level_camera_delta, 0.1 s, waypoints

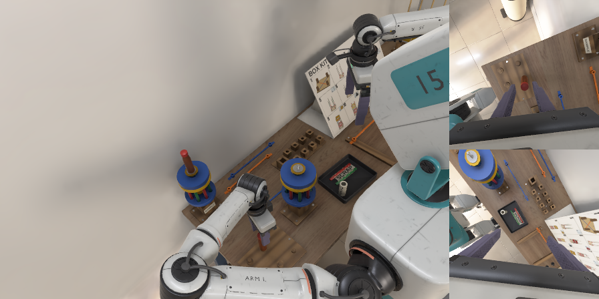R 276 758 773, 0 100 0, 2 0 100, 128. L -54 950 462, 0 100 0, -47 0 88, 46. Base. Camera 1806, -13 75 65, 99 17 0

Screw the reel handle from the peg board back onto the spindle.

R500500500499500499500 L499544501499500500500 B500500500
